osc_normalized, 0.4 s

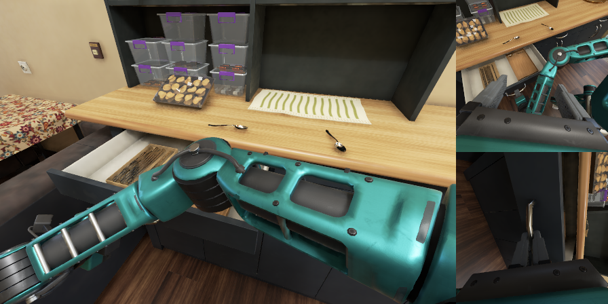R 499 30 837, 61 -60 -52, 36 -37 85, 10. L 383 96 1194, 22 -75 -63, -98 -17 -14, 94. Camera 120 -39 1243, 74 -37 -57, -45 -89 0

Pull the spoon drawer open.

[-0.039, 0.039, 0.000, 0.000, 0.000, 0.000, 0.99, 0.000, 0.000, 0.000, 0.000, 0.000, 0.000, -1.00]
